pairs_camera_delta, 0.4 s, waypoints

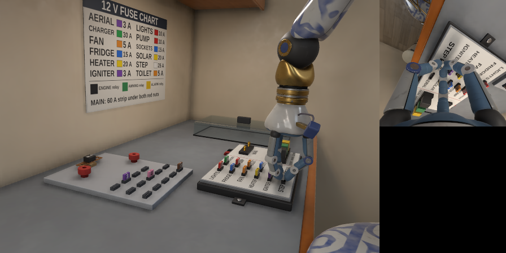R 192 99 583, -5 98 21, -91 -13 40, 0, tips 0 -10 144, 4 5 144, -5 4 143. Base. Camera 254, 5 -98 -21

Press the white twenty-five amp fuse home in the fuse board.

position x=+0 y=-4 z=-1 rotation rx=+0.1 ry=+0.0 rz=+0.1 grip=+45 thumb thumb_x=+0 thumb_y=+32 thumb_z=-25 index index_x=-35 index_y=-22 index_z=-41 middle middle_x=+35 middle_y=-22 middle_z=-40 | base forward=+0 left=+0 turn_left=+0.0
